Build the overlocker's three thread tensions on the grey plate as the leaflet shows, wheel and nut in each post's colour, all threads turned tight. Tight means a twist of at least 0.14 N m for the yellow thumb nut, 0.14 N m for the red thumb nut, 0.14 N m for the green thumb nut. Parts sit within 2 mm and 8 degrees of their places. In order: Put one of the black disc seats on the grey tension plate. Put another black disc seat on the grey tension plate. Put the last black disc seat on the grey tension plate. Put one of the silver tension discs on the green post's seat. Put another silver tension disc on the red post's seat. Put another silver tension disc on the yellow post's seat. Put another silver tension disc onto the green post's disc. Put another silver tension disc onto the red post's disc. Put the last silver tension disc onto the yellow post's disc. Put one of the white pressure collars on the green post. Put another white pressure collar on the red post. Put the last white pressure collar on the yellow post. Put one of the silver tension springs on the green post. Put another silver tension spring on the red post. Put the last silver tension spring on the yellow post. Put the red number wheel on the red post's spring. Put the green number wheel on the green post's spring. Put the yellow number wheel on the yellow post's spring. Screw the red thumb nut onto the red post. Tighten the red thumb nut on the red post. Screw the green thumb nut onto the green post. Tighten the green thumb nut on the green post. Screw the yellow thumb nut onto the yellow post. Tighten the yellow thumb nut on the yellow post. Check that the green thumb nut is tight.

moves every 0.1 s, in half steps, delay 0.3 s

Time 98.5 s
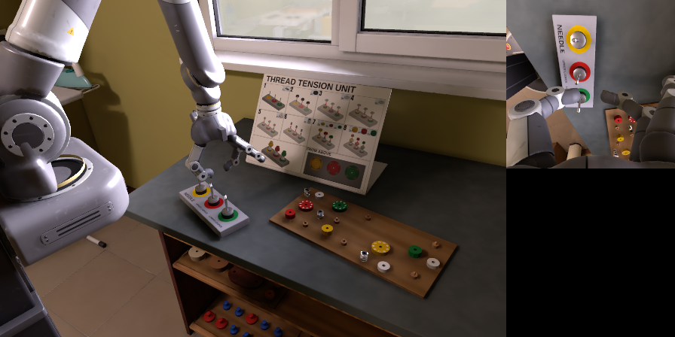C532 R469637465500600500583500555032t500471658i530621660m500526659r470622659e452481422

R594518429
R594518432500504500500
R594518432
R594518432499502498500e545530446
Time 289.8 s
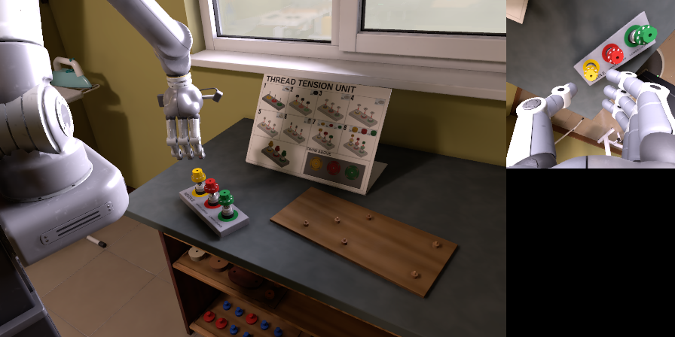C532 R449619480500600501496501400048t500464676i530535678m500535678r470535678e400476439

R500484500500490500500r500502500
hold
hold
hold
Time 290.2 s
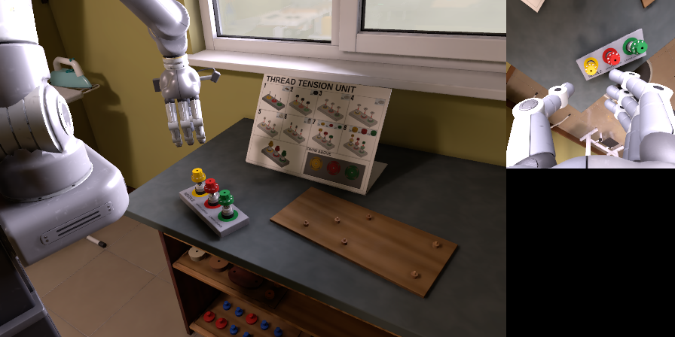C532 R449609480500600500514500401058t500458676i530540678m500540678r470540678e401471430

R507506490500492500500t500506500i500494500m500494500r500494500
R516512475500484500500t500512500i500488500m500488500r500488500
R528520461500482500500t500512500m500488500
R537524449500482500500t500505499i500498499m500498499r500498499
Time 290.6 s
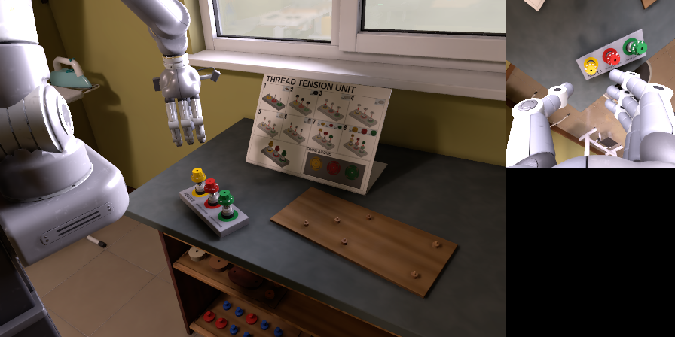C532 R450609480500600500515500401059t500458676i530540678m500540678r470540678e401471429

R546530438500482500500t500502500i500498500m500498500r500498500
R551534431500482500500t500504499i500498500m500498500r500498500
R553536427500482500500t500510497i500494499m500493499r500493499
R550538430500482500500t500501500i500499500m500499500r500499500
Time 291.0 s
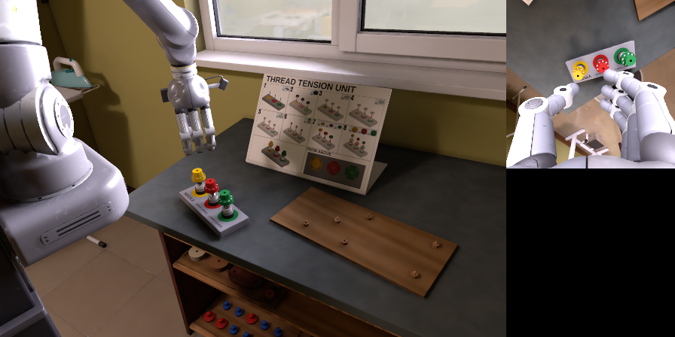C532 R456614470500600500529500404039t500468676i530530678m500530678r470530678e405470429

R545546436500482500500t500507498i500497499m500497499r500497499
R536558448499482498500t500497502i500501501m500501501r500501501
R521564472
R507564490
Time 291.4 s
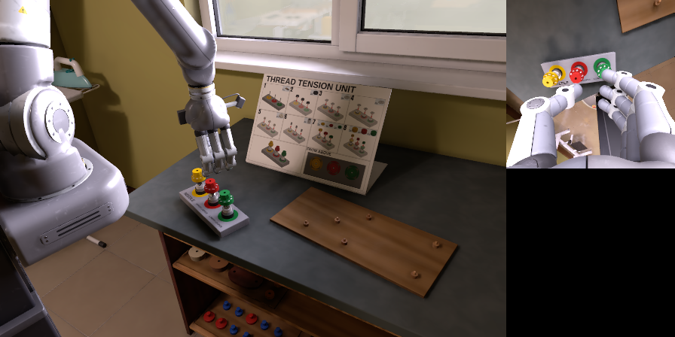C532 R467623455500600500542500409031t500473674i530527677m500527677r470527677e416472430

R500552500500500500500
R500534500
R500514500
R500502500
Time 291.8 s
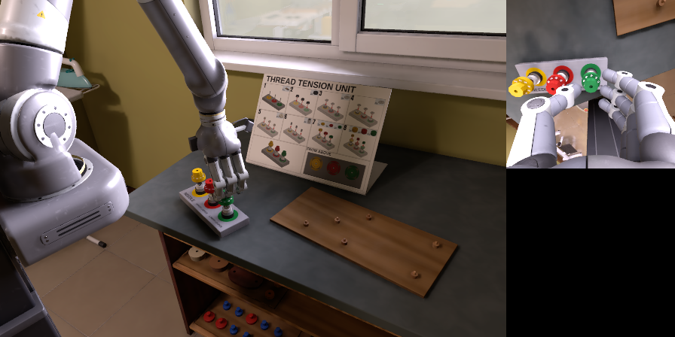C532 R471637449500600499548500412033t500471676i530528678m500527678r470527678e428478437

hold
R500500500t500505500i500496500m500495500r500495500
Ri500495500m500494500
Rt500505500i500495500m500494500r500494500
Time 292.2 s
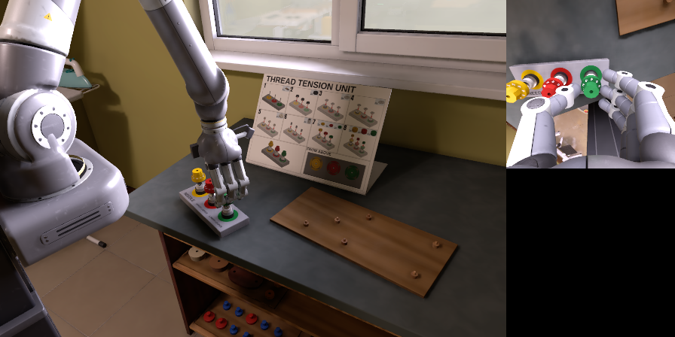C532 R471640449500600500548500412034t500471676i530528678m500527678r470527678e432480439

Rt500505500i500495500m500494500r500494500
Rt500505500i500495500m500499500r500494500
Rt500501500i500495500m500500499r500494500
Ri500495500r500494500
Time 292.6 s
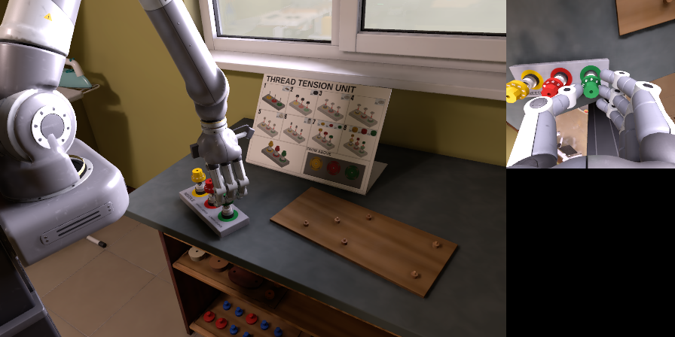C532 R471640449500600500548500412025t500475676i530523678m500523679r470522678e432480439

Ri500495500r500494500
Ri500495500r500494500
Ri500495500r500494500
Ri500495500r500494500
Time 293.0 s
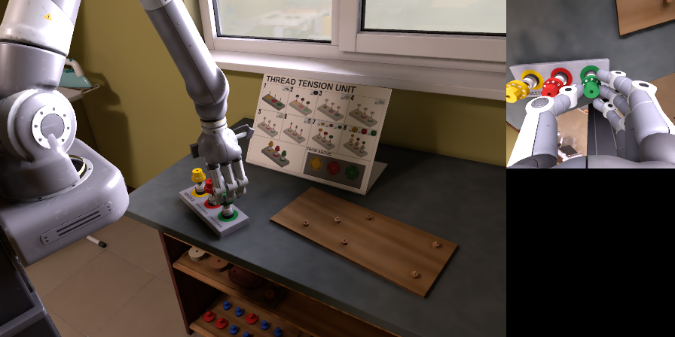C532 R471640449500600500548500412024t500476676i530517678m500524678r470515678e432480439

Ri500495500
Ri500494500
Rt500505498i500499499m500497499r500498499
Rt500512496i500497497m500494498r500495497
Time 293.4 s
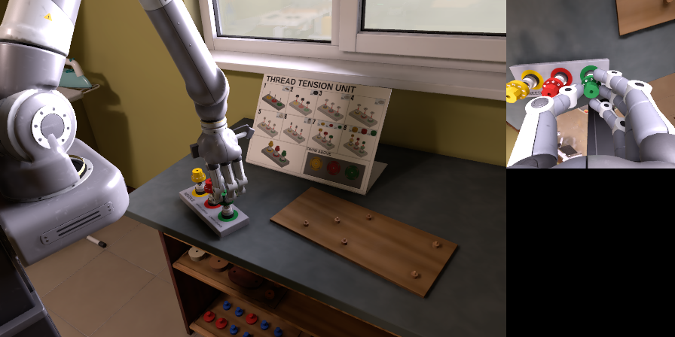C532 R471640449500600500548500412025t500476676i530512678m500524678r470508679e432480439

Rt500518493i500494496m500490497r500492496
Rt500518493m500489497r500493496
Rr500495498
Ri500497499m500487496
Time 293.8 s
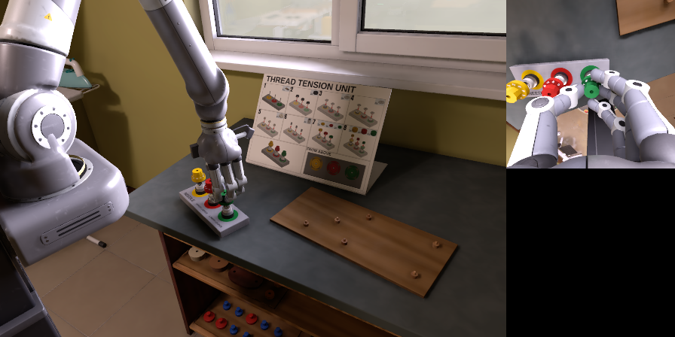C532 R471640450500600500548500412022t500479675i530507676m500524678r470504677e432480439

hold
Rr500499500
R502498496500502500500
R502498496500514500500t500515494
R502498496500526500500
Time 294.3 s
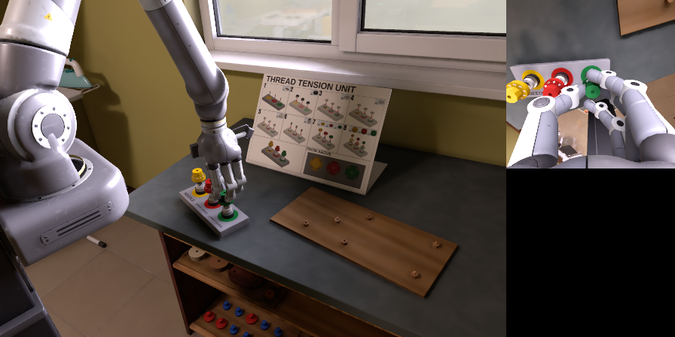C532 R471640450500600500548500412021t500480675i530502674m500524678r470498674e432481439

R502498496500532500500m500486496
R502500496500530500500
R502500499500494500500
hold
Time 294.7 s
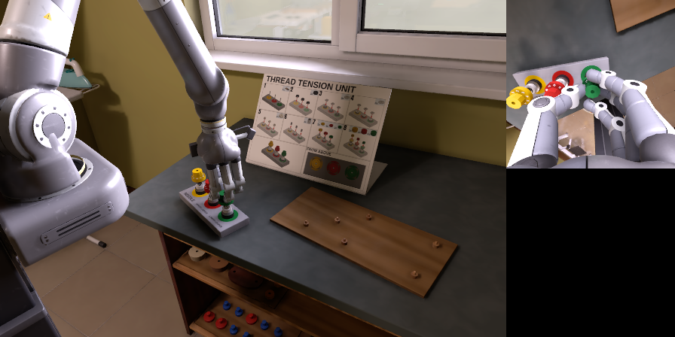C532 R471640450500600500537500407021t500480675i530501674m500524678r470498674e431481440

Rm500485495r500499500
hold
hold
Rt500511496m500488497
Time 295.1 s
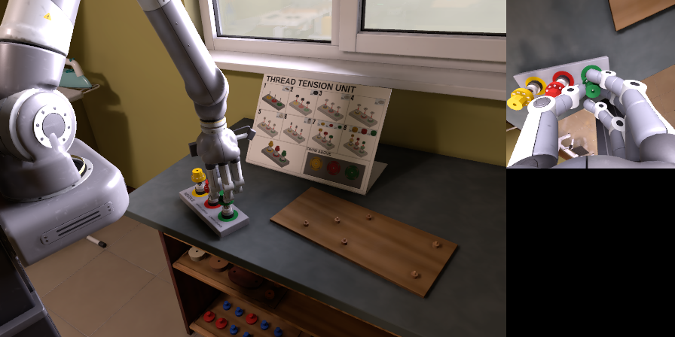C532 R471640450500600499537500407020t500481675i530501674m500525679r470497674e430481441

R504498495t500504499m500496499
R504498495502502499500t500499500i500501500m500501500r500501500
Rt500498500i500502500m500502500r500503500
Rt500498499i500504500m500504500r500505500
R503498498t500497499i500505500m500505500r500506500
Rt500489500i500519503m500510500r500517502
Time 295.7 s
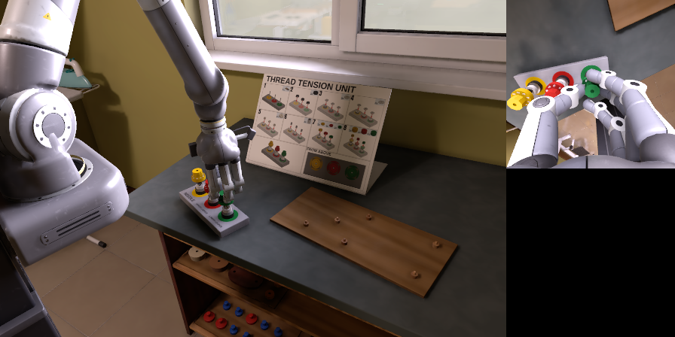C532 R471640450500600500536500407024t500479676i530502674m500525679r470497674e430481440

R500498500t500487500i500521504m500506500r500519503
R500496500t500490500i500519503m500501499r500521503
R500492500t500499500m500496499r500516502
R500486500t500503500m500495499
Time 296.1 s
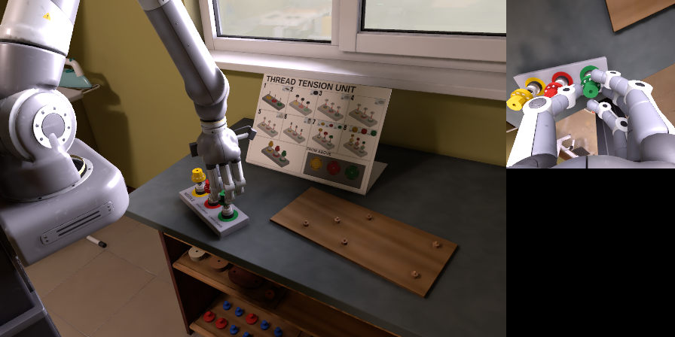C532 R471639449500600500536500407037t500472676i530513676m500532679r470508675e431480440

R500478500t500501500i500506500m500499500r500508501
R500464500m500501500
R499448498t500496500i500506500m500504500r500506500
R499434498t500495500i500505500m500505500r500506500
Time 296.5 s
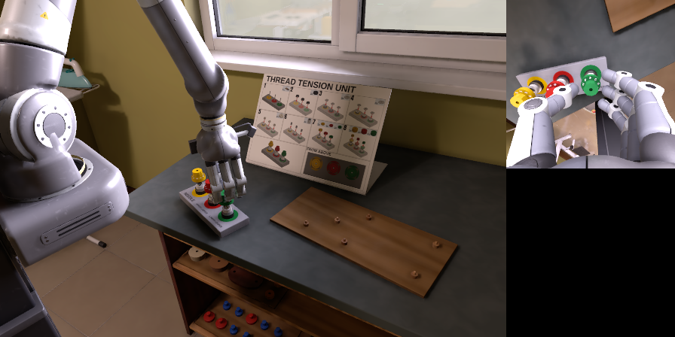C532 R471637449500600500536500407039t500468676i530527678m500530678r470527678e429479439

R500426500
R500428500t500495500i500505500m500505500r500505500
R500434500t500496500r500504500
R500446500t500495500i500505500m500505500r500505500
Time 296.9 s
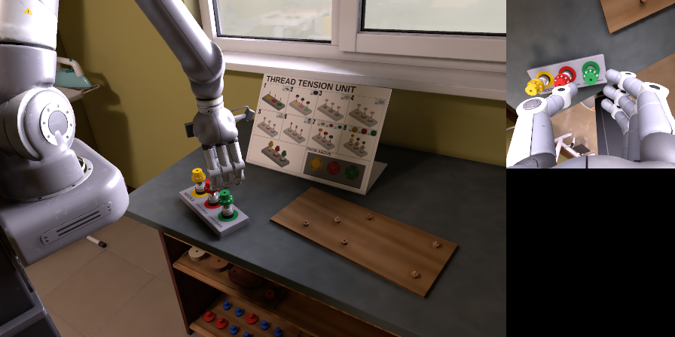C532 R471625449501600501536500407047t500464676i530534678m500534678r470534678e421474432

R501462502
R501480502
hold
hold
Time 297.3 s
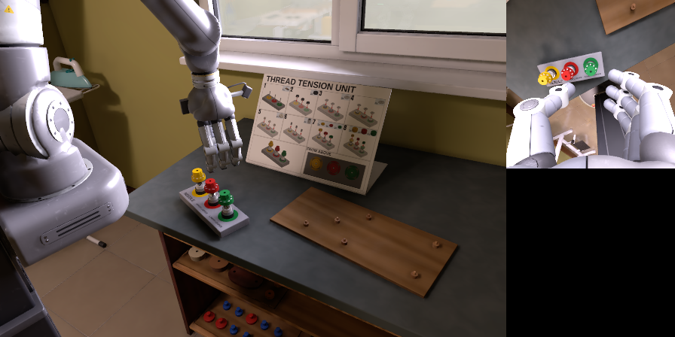C532 R471611449500600501536500407056t500459676i530539678m500539678r470539678e414467420

hold
hold
hold
hold
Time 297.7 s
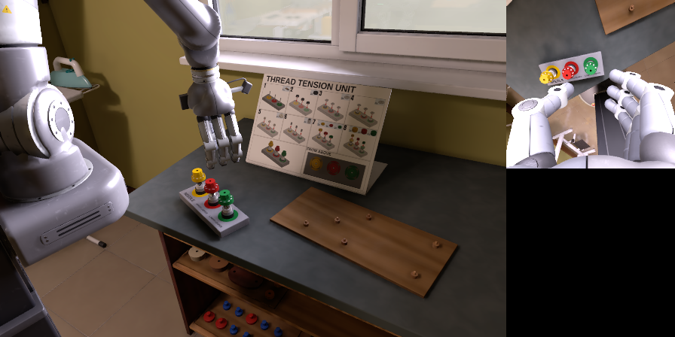C532 R471610449500600500536500407059t500458676i530540678m500540678r470540678e413467418

hold
hold
hold
hold
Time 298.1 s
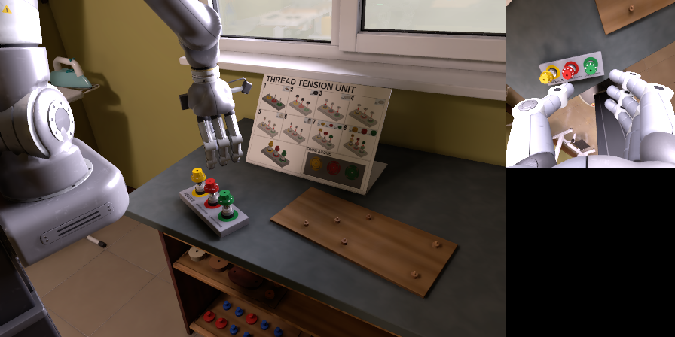C532 R471610449500600500536500407059t500458676i530540678m500540678r470540678e413467418

hold
hold
hold
hold
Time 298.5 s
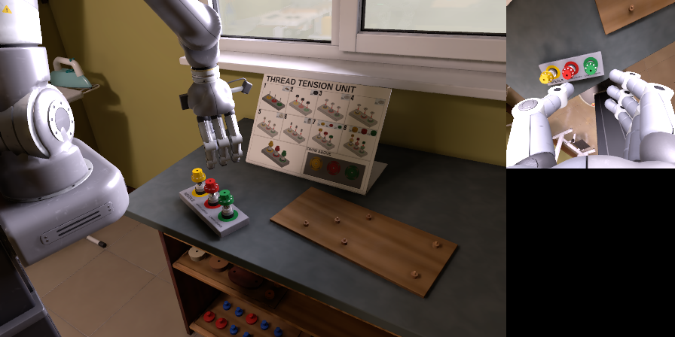C532 R471610449500600500536500407059t500458676i530540678m500540678r470540678e413467418

done
